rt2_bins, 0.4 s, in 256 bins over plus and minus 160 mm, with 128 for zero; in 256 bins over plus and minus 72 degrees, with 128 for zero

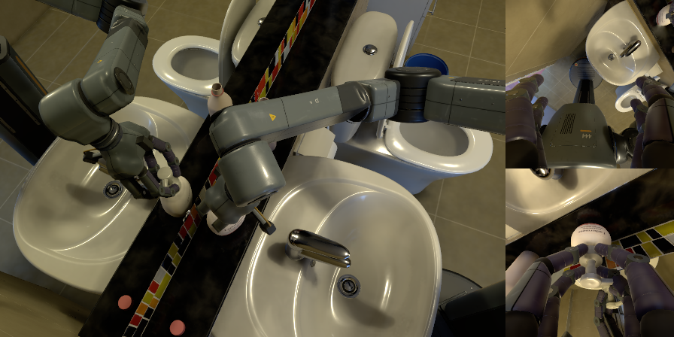R 612 -477 131, 14 -31 -94, 93 38 1, 9, tips 23 -11 176, 22 18 178, -22 20 176, -22 -16 176. L 364 -49 524, 0 0 -100, 0 -100 0, 151, tips 22 88 176, 22 -88 176, -22 -88 176, -22 88 176. Camera 647 -156 856, -14 -46 -88, -93 37 -4

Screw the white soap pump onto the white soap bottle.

0 128 128 128 128 128 128 255 128 128 128 128 128 128 128 128 128 128 128 128 128 128 128 128 128 128 0 128 128 128 128 128 128 128 128 128 128 128 128
